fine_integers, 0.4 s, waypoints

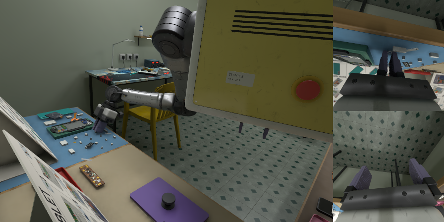R 448 -34 908, 0 0 -100, 0 -100 0, 94. L 156 608 870, -48 18 -86, -35 -94 0, 9. Base. Camera -499 28 1310, 87 34 -37, 40 -91 9
44783,-3450,90788,-31415,5,-11,9400,15566,60822,87009,-28893,5288,8044,882,0,0,0

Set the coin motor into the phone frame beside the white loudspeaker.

44746,-3495,90798,-31418,4,-14,9400,15595,61830,90236,-29831,2150,8296,790,2,8,0
